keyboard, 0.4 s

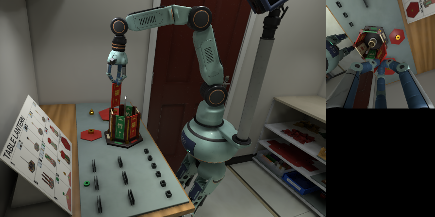R -184 311 952, -1 100 -2, -83 0 56, 0, tips 0 -10 146, 6 4 145, -4 4 145. Base. Camera 626, 5 40 91, 99 -13 0

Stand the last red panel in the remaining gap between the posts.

> a3 f3 w31 e4 z14
